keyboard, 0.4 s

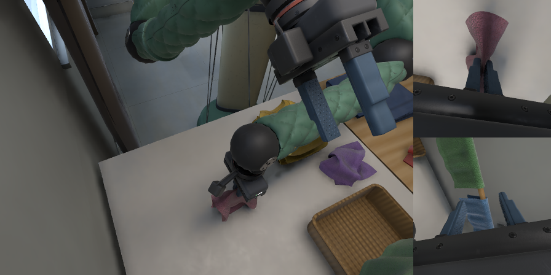R 157 199 151, 39 50 -77, 21 -87 -46, 56. L 95 578 229, 0 100 0, -42 0 91, 8. Base. Camera 716, 2 83 56, 100 -2 0

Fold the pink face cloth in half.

L> a4 f17 w9 k2 l1 x1
